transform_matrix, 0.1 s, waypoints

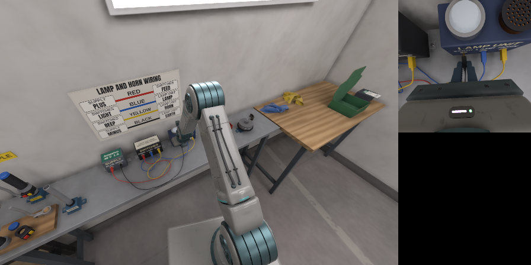R 650 128 53, 45 14 -88, 30 -95 1, 11. Camera 4 134 780, 70 -14 -70, -20 -98 0
matrix: 0.838 0.304 0.454 0.650 0.272 -0.953 0.137 0.128 0.474 0.009 -0.881 0.053; gripper: 0.011

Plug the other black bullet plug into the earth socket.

matrix: 0.832 0.308 0.461 0.658 0.277 -0.951 0.135 0.130 0.480 0.015 -0.877 0.053; gripper: 0.000
